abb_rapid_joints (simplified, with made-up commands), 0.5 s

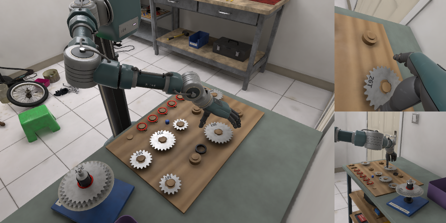R joints 84 46 -101 84 87 -37 0, 637 -146 64, 1 0 -100, 78 63 1, 96, tips 15 -10 124, 23 121 117, 4 127 120, -14 123 115, -28 104 102. Torso joints 714. Base. Camera 815 -719 653, -42 61 -67, 84 55 -4
MoveAbsJ [84.1,46.5,-100.7,84.3,87.1,-37.0,-0.4], v10, fine, tool0;
g_MoveTo 96.0;
Set_thumb [15.4,-9.8,123.7];
Set_index [23.3,121.2,116.7];
Set_middle [3.9,126.9,120.4];
Set_ring [-14.1,123.3,114.6];
Set_little [-27.9,103.8,102.1];
Set_torso [714.1];
Set_base [0.0,0.0,0.0];

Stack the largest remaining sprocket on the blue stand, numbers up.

MoveAbsJ [79.8,45.0,-100.7,81.0,85.9,-33.5,-1.4], v80, fine, tool0;
Set_thumb [15.3,-9.8,124.2];
Set_index [23.3,125.2,114.2];
Set_middle [4.0,126.4,120.2];
Set_ring [-13.9,123.5,115.1];
Set_little [-28.1,103.9,101.9];
Set_base [-0.1,0.0,0.0];
